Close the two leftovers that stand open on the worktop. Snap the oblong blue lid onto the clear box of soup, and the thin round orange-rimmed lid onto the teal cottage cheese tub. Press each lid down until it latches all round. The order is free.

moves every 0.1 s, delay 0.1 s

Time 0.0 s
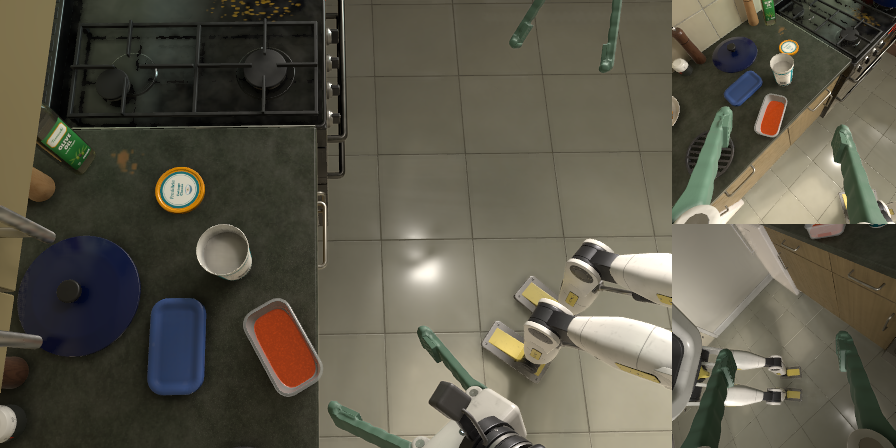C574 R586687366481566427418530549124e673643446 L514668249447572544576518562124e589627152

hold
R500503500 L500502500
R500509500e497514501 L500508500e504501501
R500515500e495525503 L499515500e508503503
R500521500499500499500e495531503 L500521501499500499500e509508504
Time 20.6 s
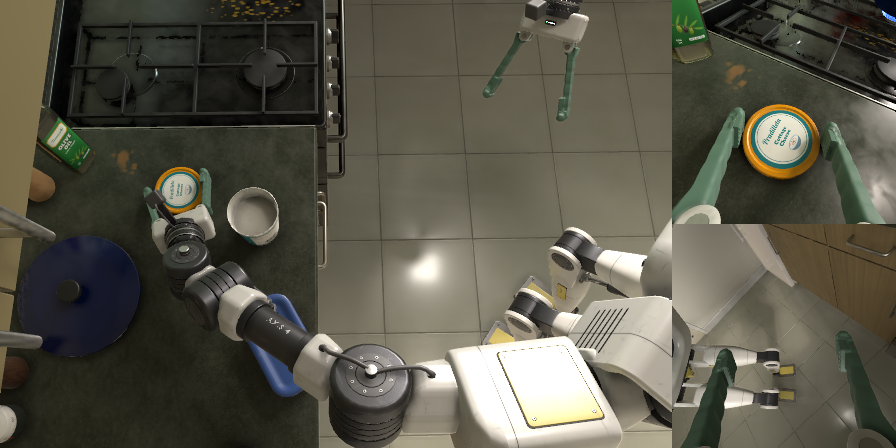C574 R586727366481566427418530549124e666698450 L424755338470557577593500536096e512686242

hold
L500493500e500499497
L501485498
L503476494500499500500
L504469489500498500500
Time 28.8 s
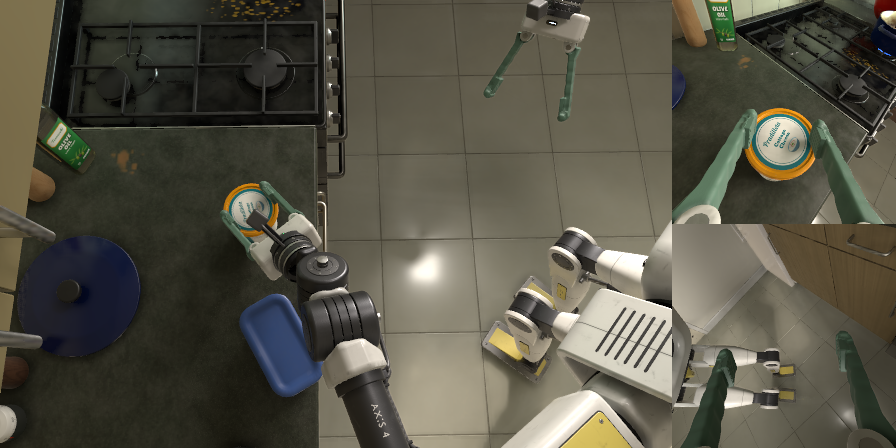C574 R586727366481566427418530549124e666698450 L463726320448556564577500563067e527669200

L503472499e503492498
L507463496500500500540e506488495
L516461493500500500540e509489490
L523462489500500500540e510493488
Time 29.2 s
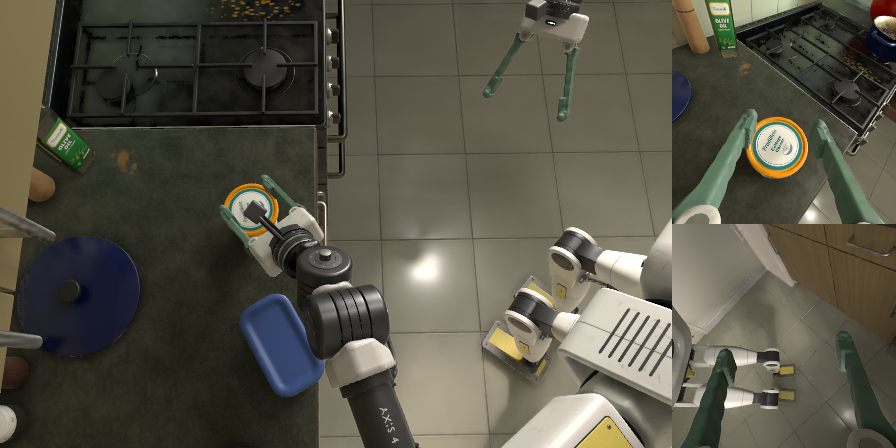C574 R586727366481566427418530549124e666698450 L465715319448558563577500563067e528666199

L526468487500500500540
L526476487500500500540
L521484490499500500535
L514491494
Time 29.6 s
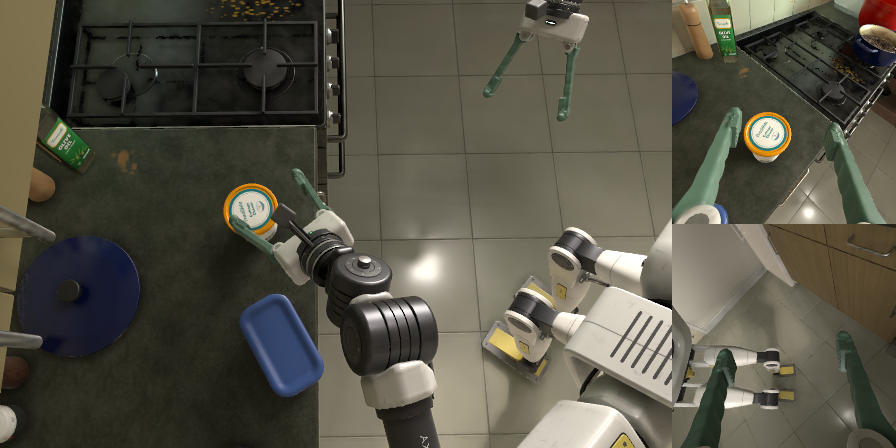C574 R586727366481566427418530549124e666698450 L476702314448557564578500563110e533664193

L507496498
L502499499
hold
hold
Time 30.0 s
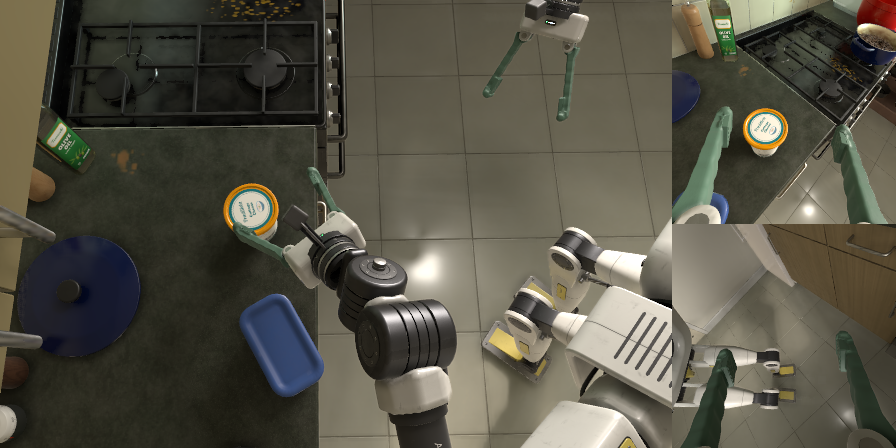C574 R586727366481566427418530549124e666698450 L478700312448558563577500563124e534664192

hold
hold
hold
hold
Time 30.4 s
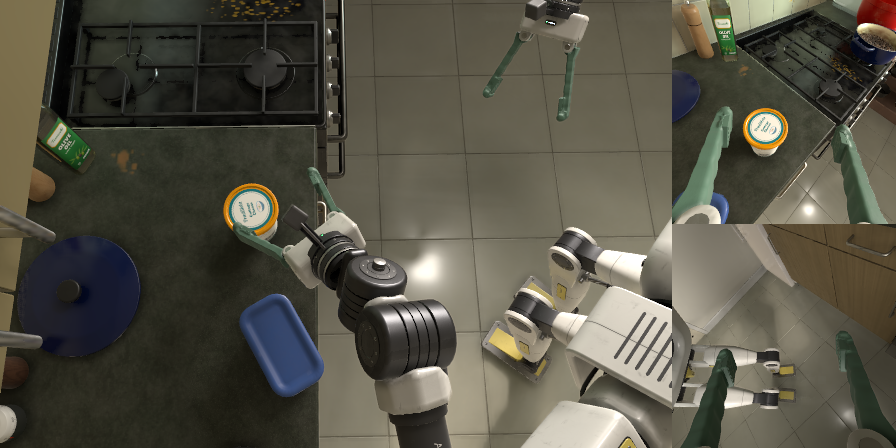C574 R586727366481566427418530549124e666698450 L478700312448558563577500563124e534664192

hold
hold
hold
hold
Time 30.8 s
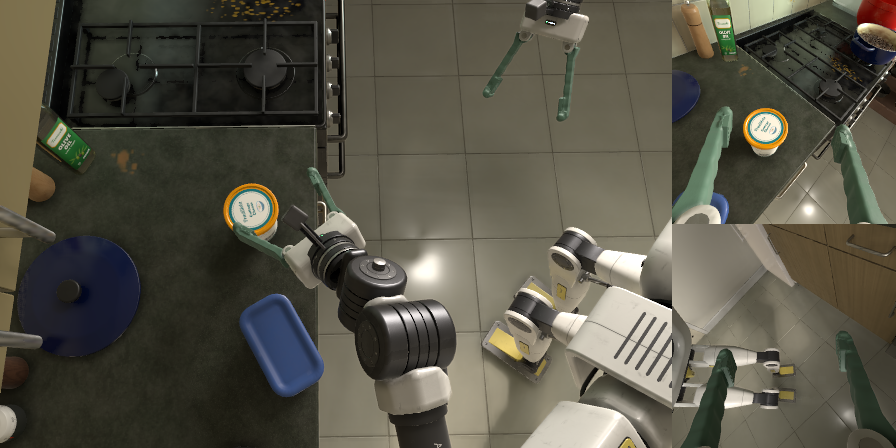C574 R586727366481566427418530549124e666698450 L478700312448558563577500563124e534664192

done
